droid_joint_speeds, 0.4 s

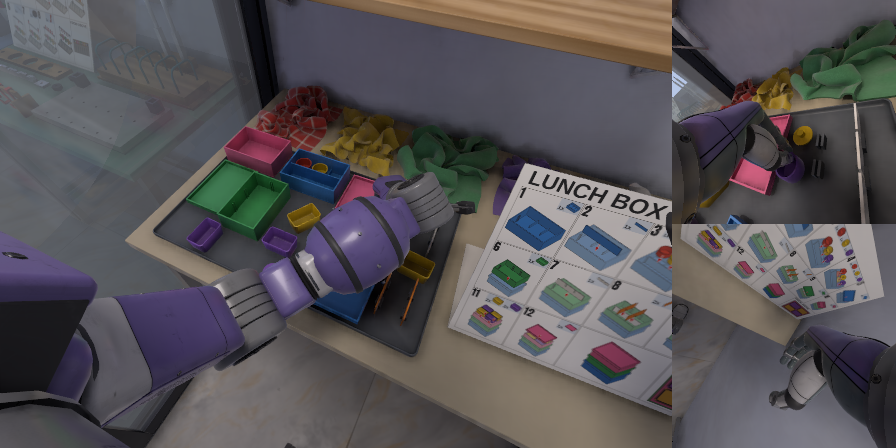R joints -12 147 23 132 114 -78 71, 261 -272 281, -79 -26 -55, 60 -48 -64, 46, tips 15 16 124, 21 78 125, 4 78 125, -12 79 122. L joints 48 3 -35 82 -21 -85 67, 561 91 32, 8 5 -100, -82 -56 -9, 0, tips 15 -40 124, 19 -51 126, 7 -44 70, -10 -40 61. Torso joints 468. Base. Head 24 54. Camera 135 30 566, 54 24 -81, 41 -91 0

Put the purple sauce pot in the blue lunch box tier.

[0.00, 0.00, 0.00, 0.00, 0.00, 0.00, 0.00, 0.52, 0.000, 0.000, 0.000, 0.000, 0.000, 0.000, 0.000, 0.000, 0.000, 0.000, 0.000, 0.000, 0.18, 0.10, -0.04, 0.13, 0.13, -0.33, 0.09, 1.00, 0.000, 0.000, 0.000, 0.000, 0.000, 0.000, 0.000, 0.000, -0.007, 0.000, -0.003, -0.007, -0.001, 0.000, 0.000, 0.000, 0.00, 0.00]
